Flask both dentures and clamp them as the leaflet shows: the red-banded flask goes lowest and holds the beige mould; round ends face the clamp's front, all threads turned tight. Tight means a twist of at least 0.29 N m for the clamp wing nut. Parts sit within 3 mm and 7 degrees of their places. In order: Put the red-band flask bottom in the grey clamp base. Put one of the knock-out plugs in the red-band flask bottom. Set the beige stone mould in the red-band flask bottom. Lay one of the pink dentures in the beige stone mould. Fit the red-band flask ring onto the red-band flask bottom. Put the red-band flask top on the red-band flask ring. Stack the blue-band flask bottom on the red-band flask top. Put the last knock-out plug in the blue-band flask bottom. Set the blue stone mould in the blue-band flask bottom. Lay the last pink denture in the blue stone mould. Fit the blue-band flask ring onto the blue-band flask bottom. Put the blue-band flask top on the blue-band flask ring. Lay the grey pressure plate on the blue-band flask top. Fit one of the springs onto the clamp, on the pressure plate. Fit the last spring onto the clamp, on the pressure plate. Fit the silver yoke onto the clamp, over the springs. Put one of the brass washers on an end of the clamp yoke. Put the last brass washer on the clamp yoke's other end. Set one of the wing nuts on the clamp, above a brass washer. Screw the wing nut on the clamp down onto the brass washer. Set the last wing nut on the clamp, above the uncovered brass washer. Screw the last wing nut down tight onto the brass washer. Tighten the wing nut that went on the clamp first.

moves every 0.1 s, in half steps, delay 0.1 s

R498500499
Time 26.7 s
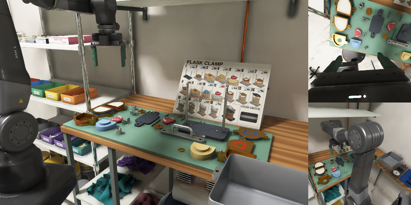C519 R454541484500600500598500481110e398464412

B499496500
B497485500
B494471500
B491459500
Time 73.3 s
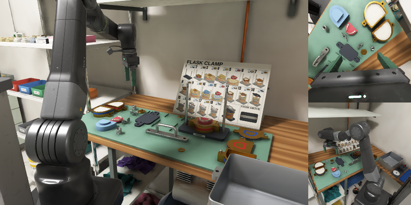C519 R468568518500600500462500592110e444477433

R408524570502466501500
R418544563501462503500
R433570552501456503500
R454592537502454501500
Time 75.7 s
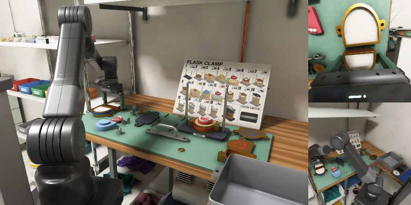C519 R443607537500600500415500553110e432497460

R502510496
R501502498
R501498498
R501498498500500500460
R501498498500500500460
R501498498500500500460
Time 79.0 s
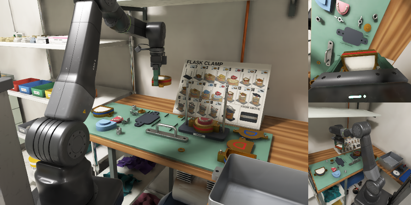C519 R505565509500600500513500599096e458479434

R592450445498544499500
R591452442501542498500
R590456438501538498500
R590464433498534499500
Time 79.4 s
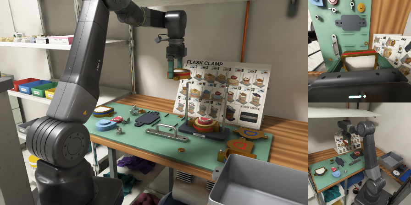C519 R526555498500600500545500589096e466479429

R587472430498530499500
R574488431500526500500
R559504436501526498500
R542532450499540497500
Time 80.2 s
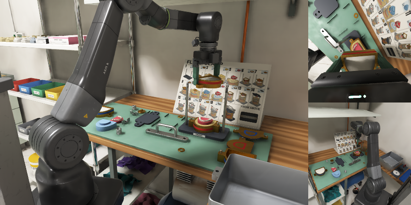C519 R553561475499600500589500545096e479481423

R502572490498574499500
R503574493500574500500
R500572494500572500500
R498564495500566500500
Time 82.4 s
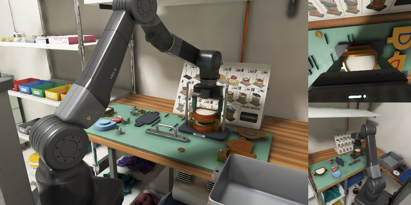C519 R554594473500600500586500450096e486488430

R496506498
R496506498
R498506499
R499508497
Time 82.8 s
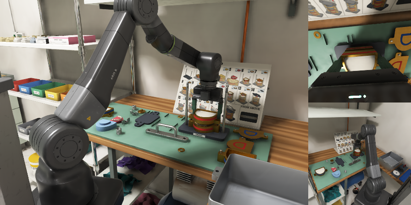C519 R554596473500600501586501450096e487489430

R499506497
R496506498
R498504499
hold
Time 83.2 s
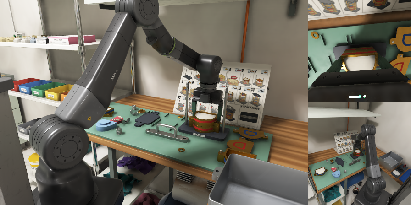C519 R554598473500600501586500450096e488490431

hold
R498496499
hold
hold
R498496499500500500500
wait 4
R496498498500500500510
hold
hold
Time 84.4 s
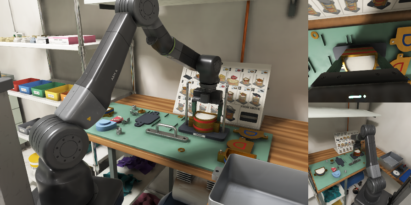C519 R554598473500600500586500450096e488490431

hold
hold
R499486497
R499470497
R499442497500502500500
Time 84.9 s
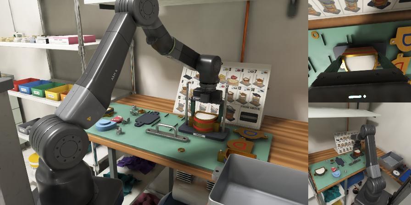C519 R554597473500600500586500450106e488489431

R498412499500504500500
R502398501500506500500
R506396500500506500504
R514420502500506500500
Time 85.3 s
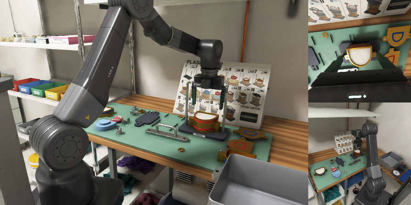C519 R555581473500600500585500447106e483485427

R520452504500508500500
R536486497498518499500
R553508483500532500500
R562520454500550500500
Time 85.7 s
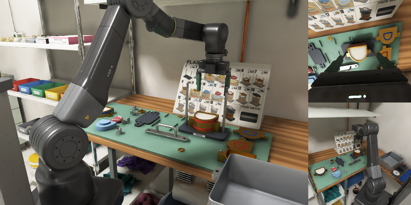C519 R560569474500600500580500440106e485485426

R562520424500564500500
R553516403500570500500
R543514395501572498500
R537512394501568498500
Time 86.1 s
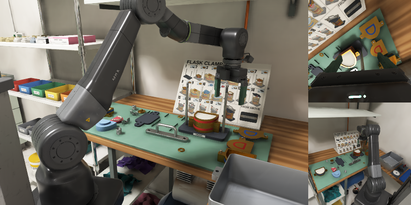C519 R574574459499600500547500411110e493488422

R531510398500564500500
R522524414500562500500
R515544433498562499500
R509568456498562499500
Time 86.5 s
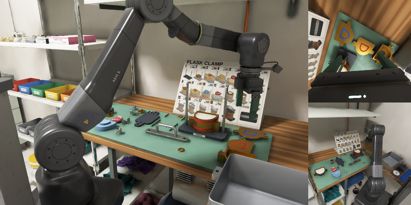C519 R581578438500600501498501400110e497487413

R505586476500562500500
R501578487500550500500
R498554495498532499500
R496526498499516497500
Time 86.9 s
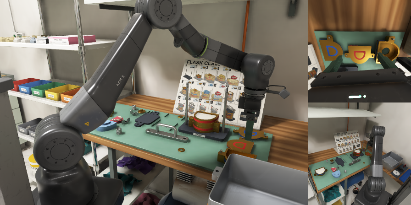C519 R583594431499600500455500411110e503492412

R497508501501506498500
R498500499
hold
hold
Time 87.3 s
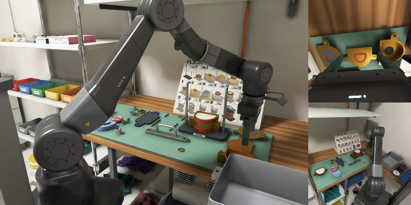C519 R583598431500600500448500414110e504493413

R498506499
R496520500
R496532500
R496538500500502500500
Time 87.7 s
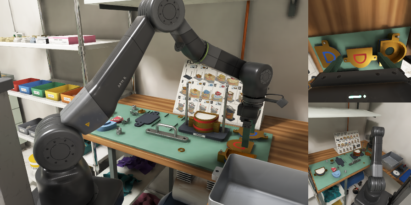C519 R583600431500600500449500414110e505494413

R498534499
R498526499
R498512499
R496504498
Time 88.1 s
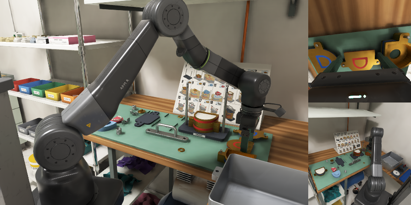C519 R583608431500600500448500415110e508497415

hold
R498498499500500500460
R498498499500500500460
R498498499500500500460
hold
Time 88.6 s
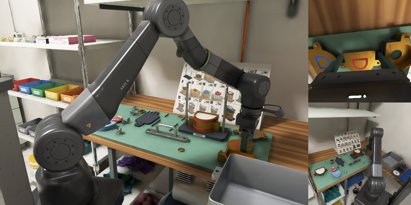C519 R583609431500600500448500415110e508497415

hold
R498498499500500500490
R498498499500500500490
R498498499500500500490
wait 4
R498478499500498500500
R496456498500496500500
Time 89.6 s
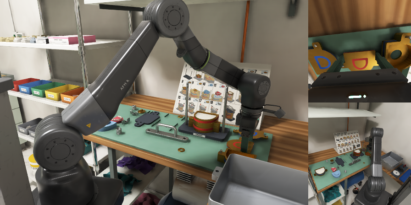C519 R583609432500600500448500415096e508497415

R496422498500494500500
R497398501500492500500
R495382502500488500500
R492376503502486501500
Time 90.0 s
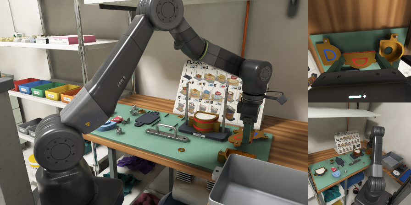C519 R583594432500600499452500412096e503491413

R489374506502484501500
R487378512500480500500
R479388519500474500500
R469400528500466500500
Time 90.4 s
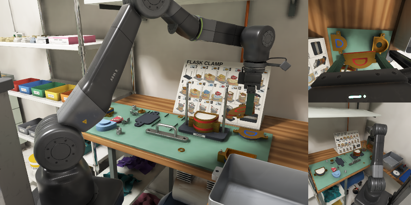C519 R581568433500600500464500407096e494484410

R455428540500458500500
R446458553500450500500
R437476569502440501500
R434482581502430501500
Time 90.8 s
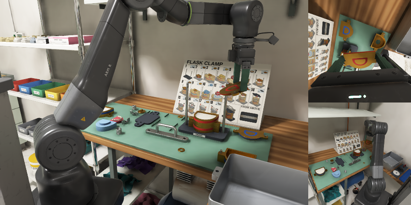C519 R572553442500600499494499400096e486479411

R440486583500426500500
R449494583500426500500
R463500575502434501500
R472508562502446501500
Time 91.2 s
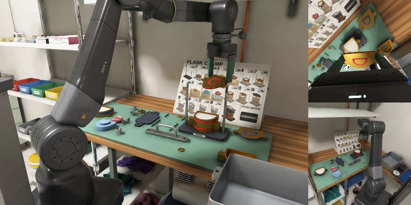C519 R559551460501600500547499412096e479478416

R482532544500456500500
R487558531500464500500
R492584520499470502500
R494602510499474502500
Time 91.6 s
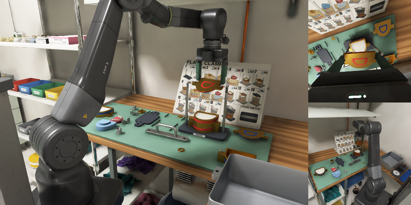C519 R555559471500600500575500434096e479480421

R494606504500480500500
R496598500500484500500
R496572498500490500500
R496544498500496500500
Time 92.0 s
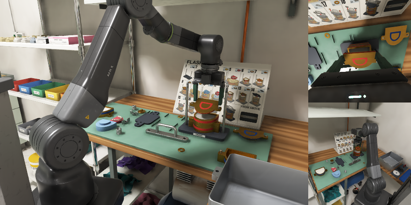C519 R555582473500600500585500448096e484485427

R497518497
hold
hold
R494498493
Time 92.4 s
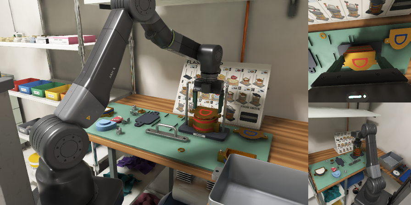C519 R555588474500600501586500449096e485487429

R494498493497500501500
R493500491486500507500
R494502489477500514500
R492504488480500511500
R492506488
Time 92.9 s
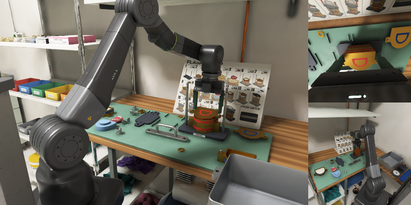C519 R555589474495600492586500450096e487490431

R491504485
R490504483497500503500
R490506483491500505500
R491508485485500509500
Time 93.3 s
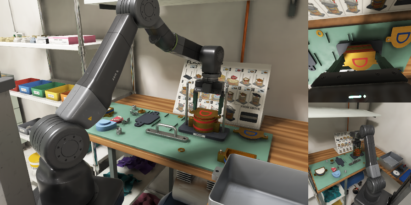C519 R555590474494599490587500450096e488491432

R492510488
R492512488491500505500
hold
R491510485
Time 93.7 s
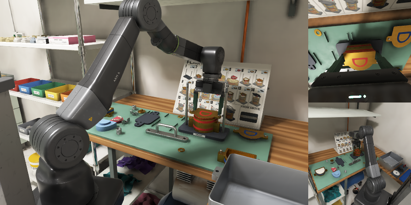C519 R555590474492599486587500450096e490493435

R498494499500500500500
hold
R497496497
R497496497
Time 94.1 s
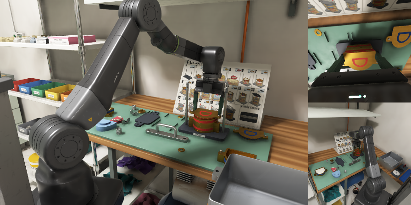C519 R555590474492599486587500450096e490493435

hold
hold
R497486497
R497478497
hold
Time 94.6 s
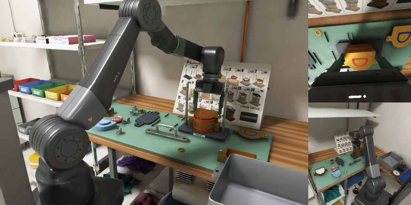C519 R555590474492599486587500450096e489493435

R498490499
hold
hold
R496496498
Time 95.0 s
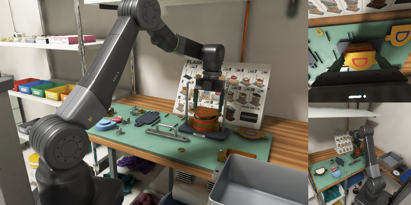C519 R555588474492599486587500450096e489492434

R495498496501500498500
R494500493503500499500
R494504493
R498506495
R497502497
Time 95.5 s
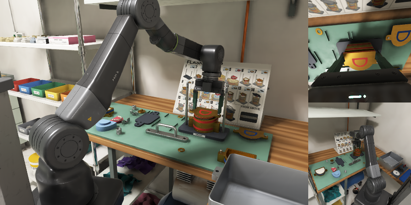C519 R554589473493599488587500450096e489492433

R494498493
R494498493497500503500
R497502497491502505500
R498506499490502504500
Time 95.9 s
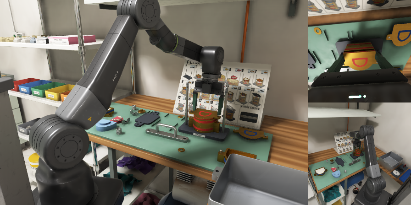C519 R554590473492599487587500450096e489492434

R497506501495500502500
hold
hold
hold
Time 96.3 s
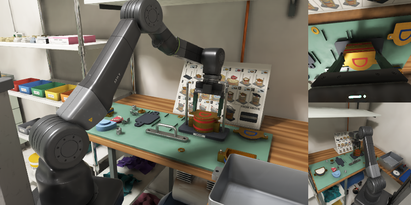C519 R554591473489598482586500450096e491495436

R498504499
R498508499
R498510499
R498496499500500500500
hold
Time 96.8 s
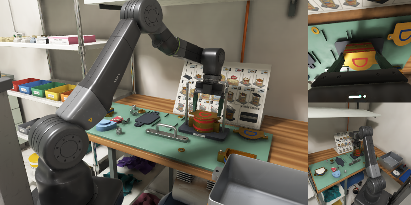C519 R554591473489598482586500450096e491495436

R498496499
hold
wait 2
R496498498501500498510
hold
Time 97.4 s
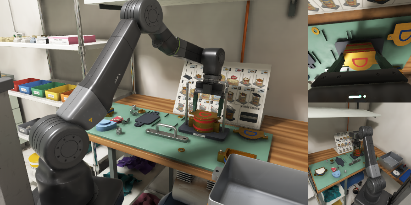C519 R554591473489598482586500450096e491495436

hold
hold
hold
R500492500
R500484500
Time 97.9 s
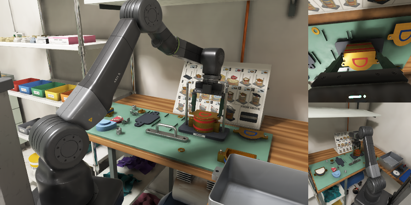C519 R554591473490598483586500450106e490494436

R499478502
R499476502503500499500
R500478504511500494500
R502476505521500487500
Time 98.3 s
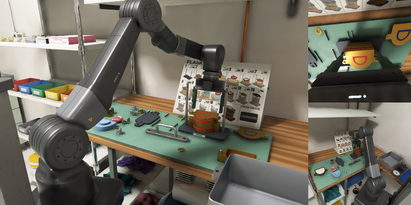C519 R554588474490598483586500450106e490494435

R501466503523500486500
R501452503520500489504
R501426498511500494500
R500402494
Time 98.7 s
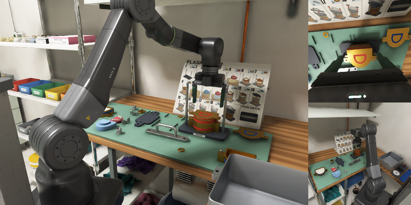C519 R555580475499600498586500450106e484486428

R500390485
R502396475
R504422458
R509454441
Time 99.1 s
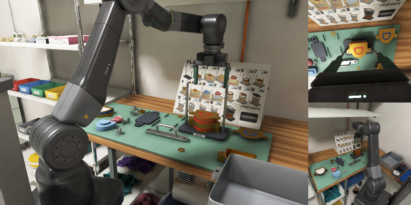C519 R556558472500600500586500450110e480481422

R512484418
R514504402
R517524395
R520540394
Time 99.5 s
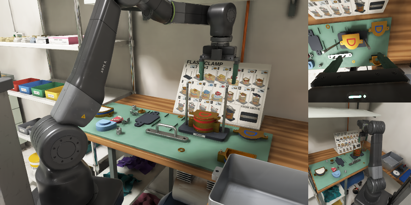C519 R559554455500600500586500450110e479477414

R520554398
R520562404
R519570411
R520576415
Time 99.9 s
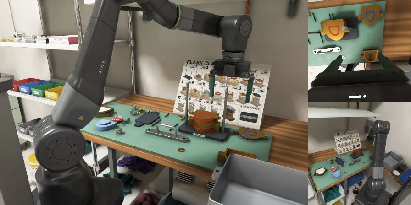C519 R565565433499600500586501450110e481476406

R517578423
R515578433
R511582453
R505582472
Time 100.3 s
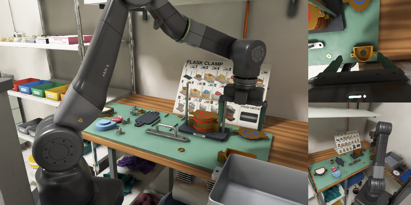C519 R569582416499600500587501450110e489479402

R500566489
R499542497
R498520499
hold
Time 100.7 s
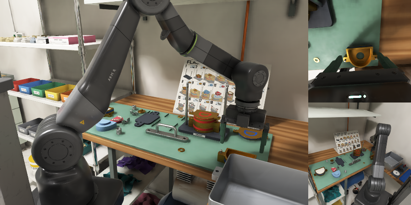C519 R570597413499600500586500450110e496483403

hold
R498500499
R498512499
R498526499
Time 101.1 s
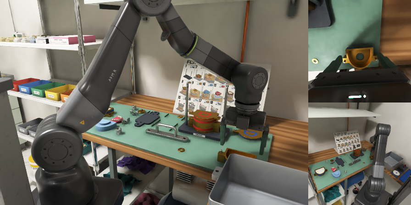C519 R570598413500600500586500450110e496484403

R500536500
R497540501
R497534501
R498524499
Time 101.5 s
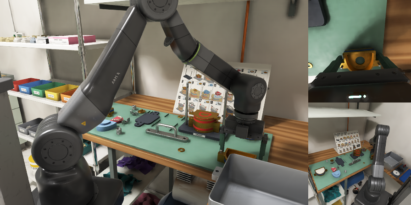C519 R570607413499600500586500450110e500487405

R498510499
hold
hold
R498498499501500498460
R498500499501500498460
